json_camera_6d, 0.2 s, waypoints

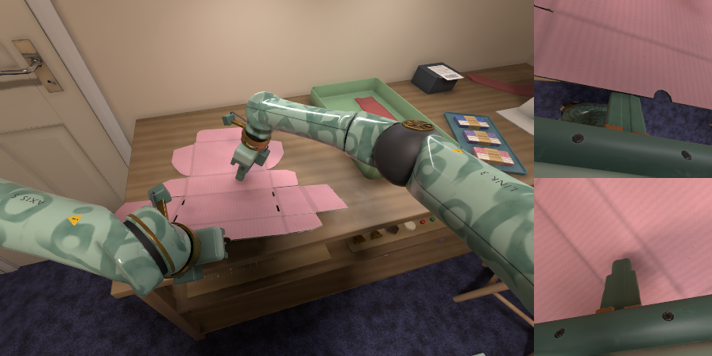R -73 -7 665, -33 65 68, 35 -59 73, 0. L -112 135 454, 9 29 95, 98 -20 -3, 0. Base. Head -11 48. Camera 1318, 0 -66 -75
{"right": {"position": [-0.073, -0.007, 0.665], "rotation": [-0.876, -0.481, 0.030, 0.347, -0.588, 0.731], "gripper": 0.000}, "left": {"position": [-0.112, 0.135, 0.454], "rotation": [-0.181, -0.937, 0.300, 0.980, -0.198, -0.029], "gripper": 0.000}, "base": [0.000, 0.000, 0.000], "head": [-0.193, 0.845]}

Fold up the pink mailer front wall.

{"right": {"position": [-0.067, -0.018, 0.632], "rotation": [-0.811, -0.569, 0.135, 0.470, -0.497, 0.729], "gripper": 0.000}, "left": {"position": [-0.109, 0.166, 0.468], "rotation": [-0.178, -0.935, 0.307, 0.980, -0.196, -0.031], "gripper": 0.000}, "base": [0.000, 0.000, 0.000], "head": [-0.193, 0.845]}
